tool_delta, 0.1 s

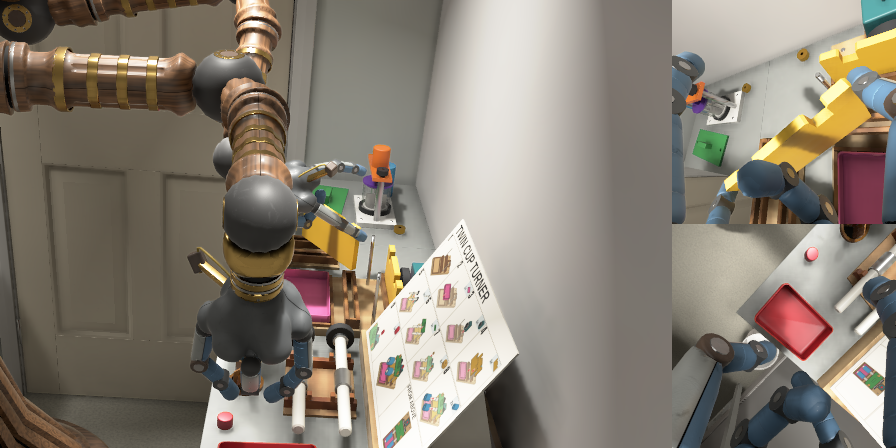R -51 622 790, -1 98 21, 100 0 3, 30, tips 0 -25 179, 109 0 179, 0 25 179, 26 0 113. L 50 665 1421, 64 58 50, 61 1 -79, 168, tips 0 93 181, 110 0 179, -1 -94 183, 26 0 114. Base. Camera 826, 4 43 90, 100 -9 0

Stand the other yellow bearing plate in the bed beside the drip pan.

R500500500500500500499t500500500m500500500r500500500 L497525495486501510485t500487502i500500500m501521502r500500500 B500500500
